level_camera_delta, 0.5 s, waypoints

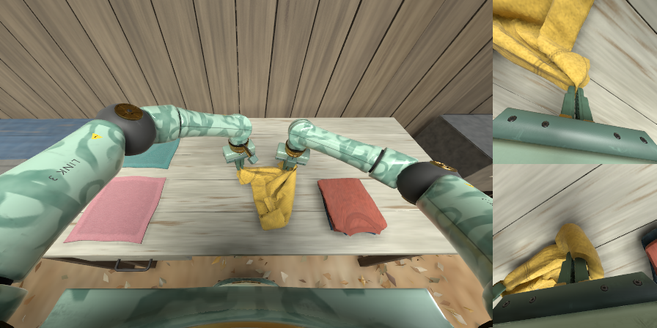R 164 539 404, -1 99 14, 97 4 -25, 4. L -28 541 408, -1 100 2, -93 0 -38, 4. Base. Head 0 52. Camera 1381, 0 79 61, 100 0 0

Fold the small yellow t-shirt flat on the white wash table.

R482440483500500500496 L463440478505518501502 B500500500
